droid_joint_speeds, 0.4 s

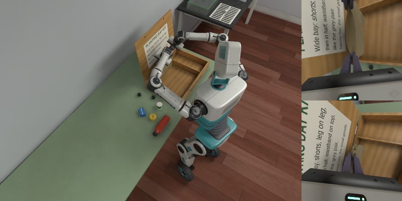R joints 114 18 -108 68 -85 73 119, 659 -119 265, 43 -1 -90, -85 -34 -40, 8. L joints 111 21 -98 83 -93 77 -6, 602 60 265, 44 -7 -89, -84 -36 -39, 8. Torso joints 350. Base. Camera -381 952 1621, 45 -37 -81, -64 -77 0

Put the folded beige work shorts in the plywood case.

[-0.09, 0.11, -0.08, 0.28, -0.14, -0.16, 0.20, 0.96, -0.07, 0.03, -0.15, 0.21, -0.12, -0.16, 0.21, 0.96, 0.000, 0.000, 0.000, 0.000]
